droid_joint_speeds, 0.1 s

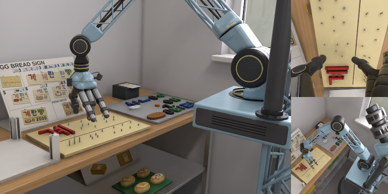R joints 0 41 29 104 -29 43 -124, 677 232 84, 0 -2 -100, -98 20 -1, 78, tips 0 -53 176, 30 125 157, 0 48 178, -30 122 159. Torso joints 531. Camera -266 1140 490, 55 -80 -25, -82 -58 3

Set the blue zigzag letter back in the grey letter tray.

[0.45, -0.22, 0.01, 0.41, -0.01, -0.22, -0.43, 0.54, 0.000, 0.019, 0.000, 0.000, 0.000, 0.000, 0.000, 0.000, 0.000, 0.000, 0.000, 0.000, -0.006]
